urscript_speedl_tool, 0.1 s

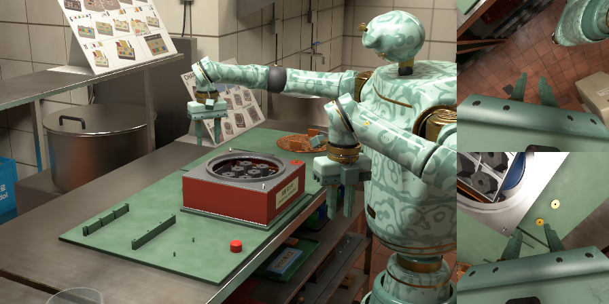R -65 553 1737, 1 100 0, -94 1 -35, 45. L 229 529 1158, 0 100 0, 96 0 27, 25. Base. Camera 1567, 0 32 95, 100 1 0

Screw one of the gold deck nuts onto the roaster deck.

speedl(in_tool([-0.081, 0.044, 0.213, -0.01, 0.03, -0.03]), a=5) # right
rq_move(151) # right
speedl(in_tool([0.000, 0.000, 0.000, 0.00, 0.00, 0.00]), a=5) # left
rq_move(196) # left
set_base([0.000, 0.000, 0.00])
